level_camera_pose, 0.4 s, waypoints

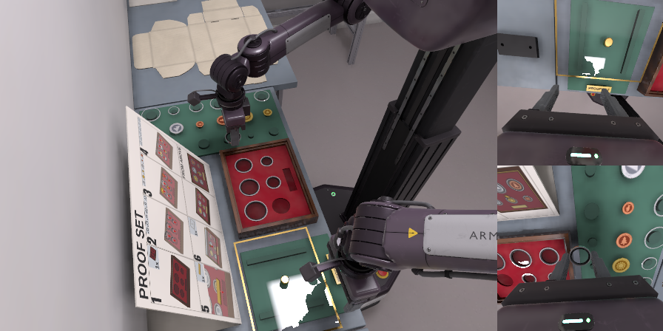R -49 754 646, 0 100 0, -23 0 97, 42. L 174 723 234, 0 100 0, -23 -1 97, 81. Base. Camera 822, -1 81 58, 100 1 0
R488688411500600500477500597042 L543681309500600500477499597081 B500500500

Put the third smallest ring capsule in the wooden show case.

R508688379500600500477500597033 L543681309500600500477500597081
